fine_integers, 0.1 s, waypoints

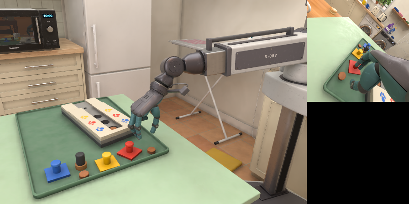R 674 -16 73, -1 0 -100, 97 26 0, 41, tips 15 19 122, 24 75 123, 6 75 123, -8 31 78, -18 32 70. Camera 886 647 470, -31 -87 -38, -94 33 2
67367,-1579,7256,-19115,-24862,20,4086,1490,1945,12174,2416,7533,12252,646,7529,12257,-833,3098,7790,-1847,3198,7039

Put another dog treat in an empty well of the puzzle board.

66319,-83,6726,-16147,-26824,34,4074,1479,1971,12173,2414,7540,12250,675,7458,12250,-832,3152,7715,-1790,3221,6977
